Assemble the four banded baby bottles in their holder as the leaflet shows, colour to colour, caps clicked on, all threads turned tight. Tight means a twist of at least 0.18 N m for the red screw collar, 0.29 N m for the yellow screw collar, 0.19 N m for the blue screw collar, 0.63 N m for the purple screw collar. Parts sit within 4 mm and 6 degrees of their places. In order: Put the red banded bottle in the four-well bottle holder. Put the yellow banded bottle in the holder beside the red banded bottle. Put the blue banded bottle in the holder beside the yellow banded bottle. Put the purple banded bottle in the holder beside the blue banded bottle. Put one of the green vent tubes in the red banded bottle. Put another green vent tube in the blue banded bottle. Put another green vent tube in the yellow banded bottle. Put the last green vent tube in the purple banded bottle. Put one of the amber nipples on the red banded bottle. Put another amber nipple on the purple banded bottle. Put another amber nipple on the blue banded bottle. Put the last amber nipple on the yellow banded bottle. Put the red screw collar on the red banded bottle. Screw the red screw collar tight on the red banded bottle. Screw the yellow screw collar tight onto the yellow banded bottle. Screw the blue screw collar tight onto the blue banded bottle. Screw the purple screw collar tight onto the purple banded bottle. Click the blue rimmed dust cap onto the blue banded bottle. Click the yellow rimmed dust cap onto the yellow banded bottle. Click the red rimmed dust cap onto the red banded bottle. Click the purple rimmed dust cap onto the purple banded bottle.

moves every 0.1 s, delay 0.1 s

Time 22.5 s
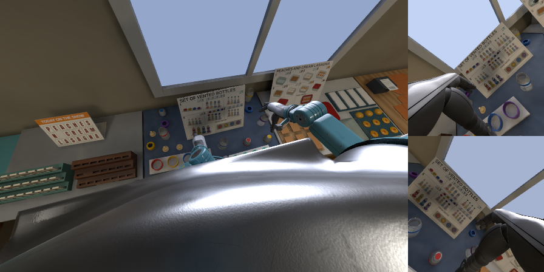C565 R576645337500600500475500597096t515488623i521606624m504606625e614585249 L497653301500600500525500403096t515512623i521394624m504394625e446608230

hold
R499501501
R497507503500499501500
R492515507499498501500
R486524511498496502500e485514514
R478532515498494503500e479519520
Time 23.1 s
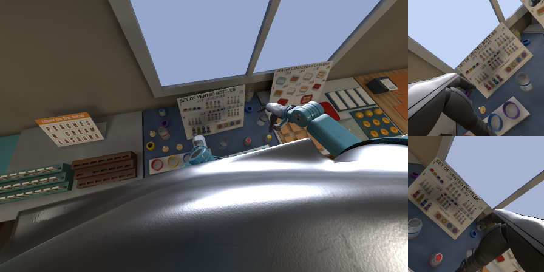C565 R575648338499600499474500596096t515488623i521606624m504606625e612586251 L497653301500600500525500403096t515512623i521394624m504394625e446608230

R470536519499492503500e475519526
R465536522499490502500e472518532
R461533523500488501500e470515535
R460529523501488499500e470511536
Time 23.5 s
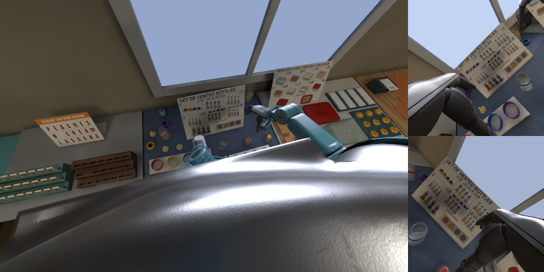C565 R563662345496600496463502593096t515488623i521606624m504606625e602594262 L497654301500600500525500403096t515512623i521394624m504394625e446608230

R463522523502488498500
R469515521503489498500
R477510517503492498500
R485506511502495498500
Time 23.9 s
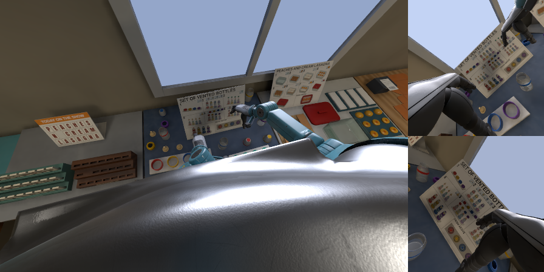C565 R548672355498600498447501585096t515488623i521606624m504606625e590597276 L497653301500600500525500403096t515512623i521394624m504394625e446608230

R493502505e496498508
R498500501501499500500
R501500500
hold
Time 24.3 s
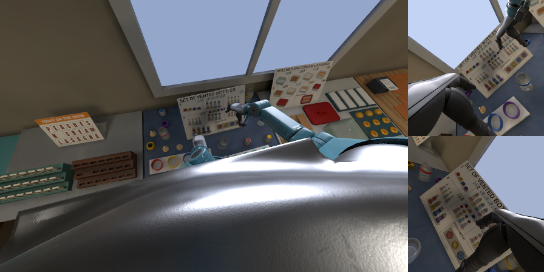C565 R544674358500600500443500582096t515488623i521606624m504606625e587597280 L497653301500600500525500403096t515512623i521394624m504394625e446608230

hold
R496503492500501500500t500506501i500494501m500494500
R490509478500503500500t500511501i500489501m500488500
R483516464500505500500t500511501i500488501m500488500
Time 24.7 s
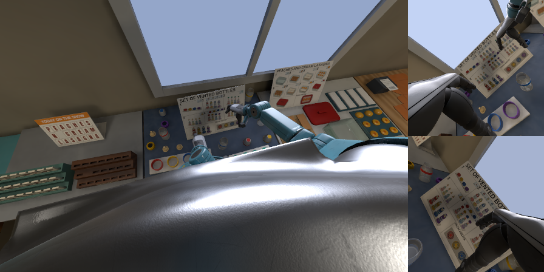C565 R543675356500600500444500583095t515492624i521601625m504603625e587597279 L497654301500600500525500403096t515512623i521394624m504394625e446608229

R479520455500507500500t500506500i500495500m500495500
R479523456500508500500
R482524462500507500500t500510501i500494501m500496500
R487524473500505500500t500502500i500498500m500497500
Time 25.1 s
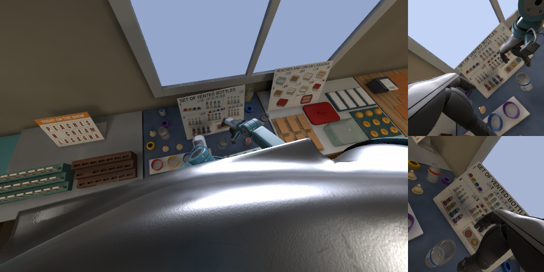C565 R534684338500600500453500588079t515500624i521593626m504595625e581604264 L497654301500600500525500403096t515512623i521394624m504394625e446608230

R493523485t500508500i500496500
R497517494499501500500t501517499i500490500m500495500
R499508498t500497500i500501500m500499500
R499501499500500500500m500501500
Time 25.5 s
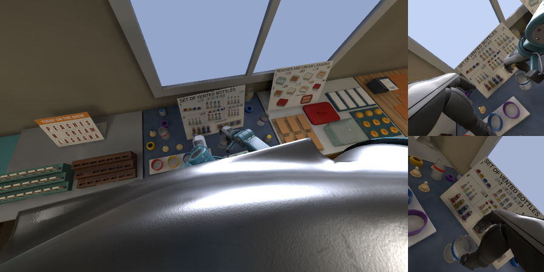C565 R532692332500600499456501590058t516514625i521585626m504590625e575607258 L497654301500600500525500403096t515512623i521394624m504394625e446608230

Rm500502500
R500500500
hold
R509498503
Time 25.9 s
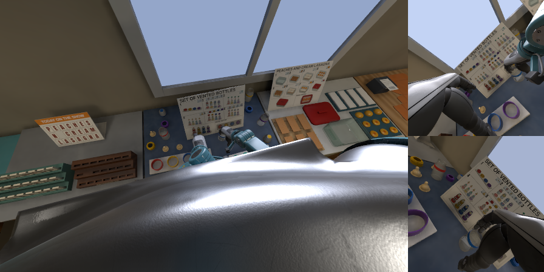C565 R531692332500600500456500590073t515503625i521591626m504591625e574607258 L497654301500600500525500403096t515512623i521394624m504394625e446608230

R523495506
R537493509
R546492512
R548493513
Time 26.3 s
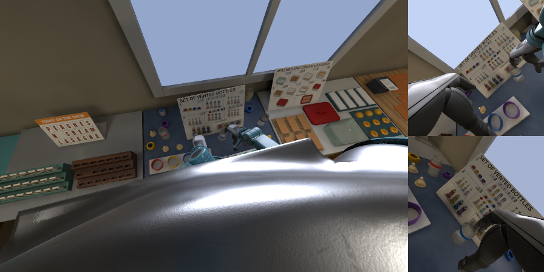C565 R542690335500600500456500590074t515502625i521591626m504591625e581605259 L497654301500600500525500403096t515512623i521394624m504394625e446608230

R543498511
R532504508
R521510506
R511510503
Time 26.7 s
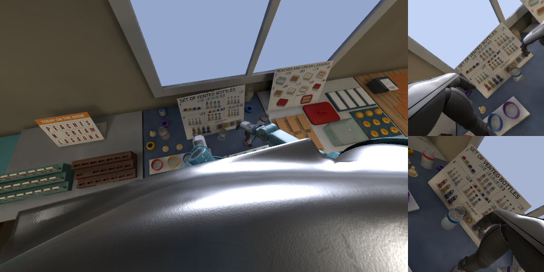C565 R558690339500600500456500590074t515502625i521591626m504591625e593598265 L497654301500600500525500403096t515512623i521394624m504394625e446608230

R505506501
hold
hold
R499497499 L498499502
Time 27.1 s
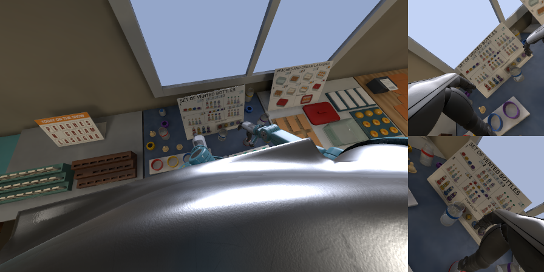C565 R561692340500600500456500590074t515502625i521591626m504591625e594597268 L497654301500600500525500403096t515512623i521394624m504394625e446608230

R497484496 L490492512500501500500t500494501i500506501m500506500
R496468493 L481483523500502500500t500489501i500511501m500512500
R495453490 L472475533500503500500t500488501i500512501m500512500
R494445488 L467471540500503500500t500495500i500505500m500505500
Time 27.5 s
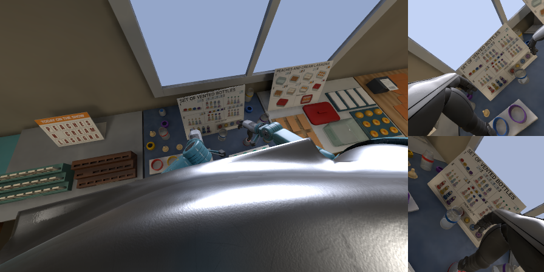C565 R559683338500600500456500590074t515502625i521591626m504591625e597597263 L491649308500600500523500403086t515504624i521404626m504403625e444608232

R493441487 L465469543500503500500t500498500e479492531
R492440487 L465469543500503500500t500491501i500505500m500503500
R492440487 L464469543500504500500t500498500i500501500m500502500
R492441487 L464469543500504500500t500493500i500503500m500503500
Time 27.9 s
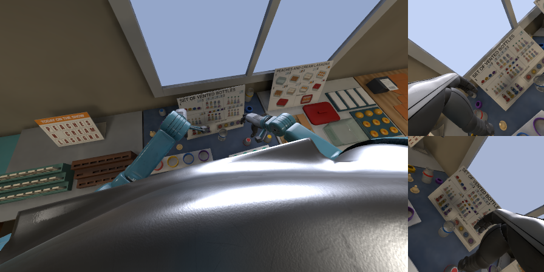C565 R556657332500600500456500590074t515502625i521591626m504591625e606591254 L476636325500600500519500402073t515496625i521409626m504407625e436605245

R493442487e515486495 L464470543500504500500t500484499i500509500m500506499e473478536
R493443487 L464470543501504500500t500502500i500499500m500501500e471474537
R493448488 L464469543501504500500i500497500e477473533
R494455490 L465469542500503500500
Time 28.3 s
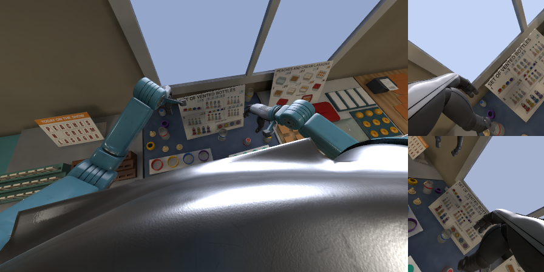C565 R553633327500600500456500590074t515502625i521591626m504591625e613585251 L461623344500600500512500401064t515490625i521412626m504410625e426596259

R495465492 L465469542500503500500
R497475494 L466470541501503500500
R498486497 L469473537501503500500
L473476533500503500500
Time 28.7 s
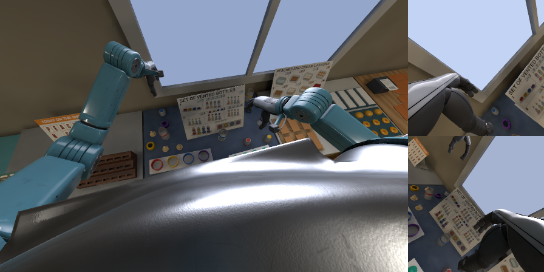C565 R552620324500600500456500590074t515502625i521591626m504591625e616581254 L446610361500600500508500400073t515497625i521409626m504409625e420585272

L479481526
L485486519501501500500
L492493510
hold
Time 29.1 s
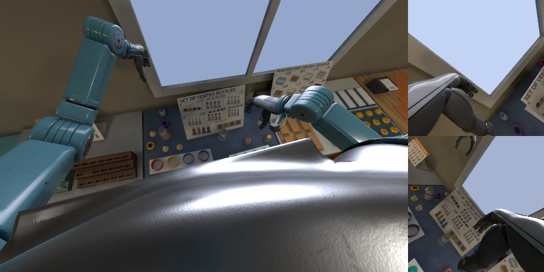C565 R552619324500600500456500590074t515502625i521591626m504591625e616581254 L438603371501600500505500400073t515497625i521409626m504409625e419575280

hold
hold
B500499501
B499493509
B498481523
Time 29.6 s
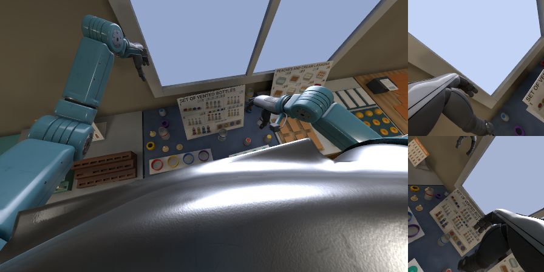C565 R552619324500600500456500590074t515502625i521591626m504591625e617581254 L438603372500600500505500400073t515497625i521409626m504409625e419574280

B497467539
B496455552
B495446561
B495442567
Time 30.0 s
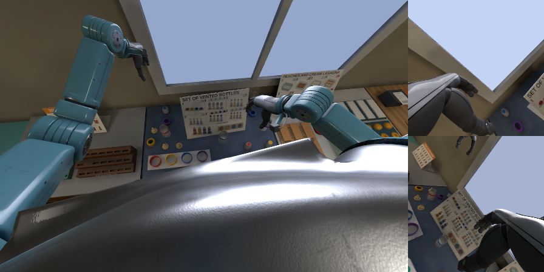C565 R552619324500600500456500590074t515502625i521591626m504591625e617581254 L438603372501600500505500400073t515497625i521409626m504409625e420574280

B496442568
B497446564
L498501501 B497453556
B497463545
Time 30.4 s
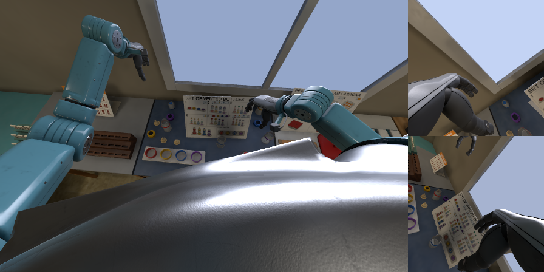C565 R551619324500600500456500590074t515502625i521591626m504591625e616581255 L438603372500600500505500400073t515497625i521409626m504409625e419574280

B497475530
B499489514
hold
hold
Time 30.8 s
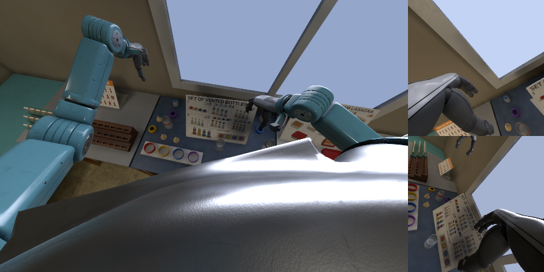C565 R551619324499600500456500590074t515502625i521591626m504591625e615581254 L438603371500600500505500400073t515497625i521409626m504409625e418574280

hold
hold
hold
hold
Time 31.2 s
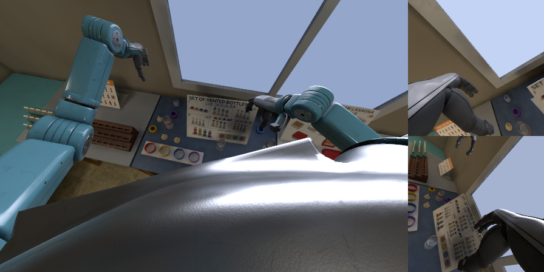C565 R552619324500600500456500590074t515502625i521591626m504591625e617581254 L438603371500600500505500400073t515497625i521409626m504409625e419574280

R499500500
hold
hold
hold
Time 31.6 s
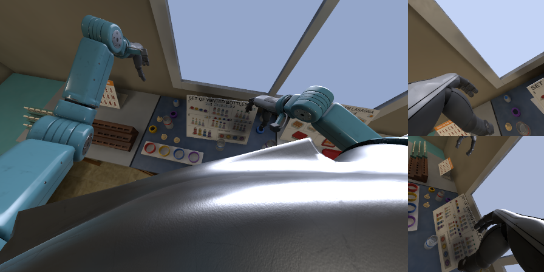C565 R552619324500600500456500590074t515502625i521591626m504591625e617581254 L438603371500600500505500400073t515497625i521409626m504409625e419574280

hold
R500503500e500503500 L500504500e501504500
R499508500e500508500 L499508500e502510500
R500513500e501513501 L500513500e503515500
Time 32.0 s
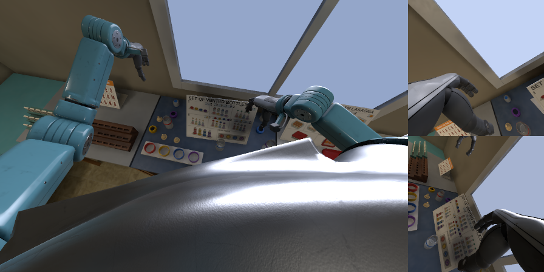C565 R552619324500600500456500590074t515502625i521591626m504591625e617581254 L438603371500600500505500400073t515497625i521409626m504409625e419574280

R500517500e501517501 L501517500e503519500
R500521500e500520500 L501522500e503523500
R500525500e500522499 L500525500e503524499
R500527500e499522498 L500526500e502525499
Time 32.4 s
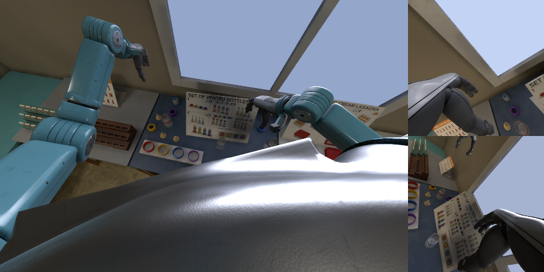C565 R552620323500600500456500590074t515502625i521591626m504591625e617581254 L438603371500600500505500400073t515497625i521409626m504409625e420575280

R500524500e500521499 L500524500e502523500
R500521500e500520500 L500521500e501522500
R500521500e500520500 L500521500e501522500
R500520500e500520501 L500520500e501522501
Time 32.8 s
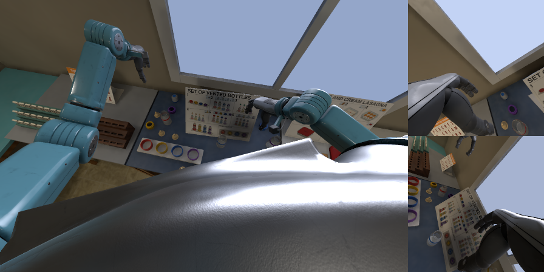C565 R552621323500600500456500590074t515502625i521591626m504591625e617581253 L438605371500600500505500400073t515497625i521409626m504409625e421576279

R500520500e501520501 L500521500e501522501
R500520500e501520501 L500520500e501522501
R500521500e500521500 L500521500e501523500
R500520500e500521500 L500521500e500522501
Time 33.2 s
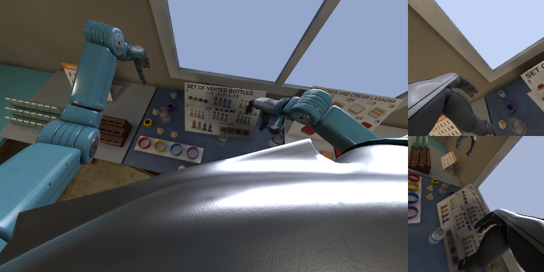C565 R552621323500600500456500590074t515502625i521591626m504591625e617581253 L438605370500600500505500400073t515497625i521409626m504409625e422577279

R500521500e500521500 L500522500e500523501
R500523500e500521500 L500522500e501523501
R500522501e500521501 L500522500e501523501
R500521500e500520501 L500521500e501523501
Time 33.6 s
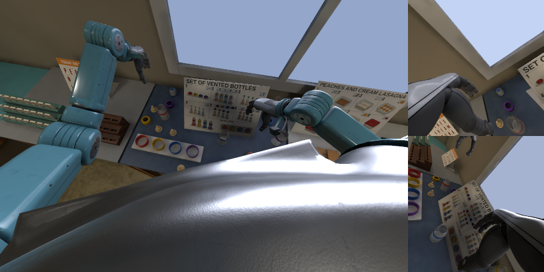C565 R552621322500600500456500590074t515502625i521591626m504591625e617580252 L438605370500600500505500400073t515497625i521409626m504409625e422578278

R500520500e501520501 L500520500e500522501
R500520500e500520500 L500520500e500522501
R500520500e500520500 L500520500e500522501
R500521500e500520500 L500521500e501523501
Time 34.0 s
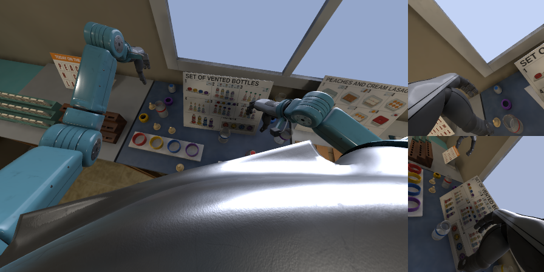C565 R552621321500600500456500590074t515502625i521591626m504591625e618580251 L439605369500600500505500400073t515497625i521409626m504409625e422579277

R500521500e500520500 L500521500e501523501
R500520500e500519501 L500520500e500522502
R500520500e500519500 L500520500e500522502
R500520500e500519500 L500519500e501522502
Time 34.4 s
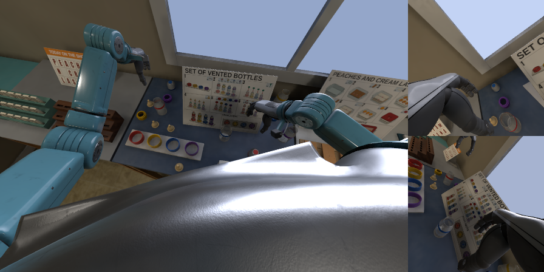C565 R553621320500600500456500590074t515502625i521591626m504591625e618580250 L439605367500600500505500400073t515497625i521409626m504409625e423580276

R500519500e500519500 L500519500e501523502
R500517500e501519501 L500517500e500523502
R500514500e502518502 L500514500e500522503
R500510500e501513502 L500509500e501515503
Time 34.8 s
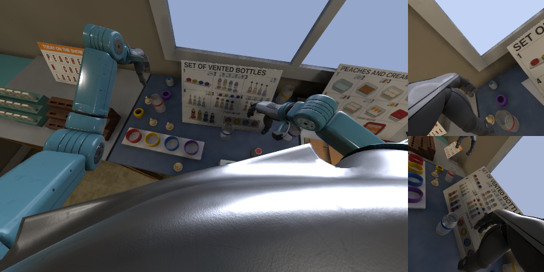C565 R553620318500600500456500590074t515502625i521591626m504591625e618579249 L439604366500600500505500400073t515497625i521409626m504409625e423581275

R500505500e500506500 L500505500e501508501
L500501500
hold
hold
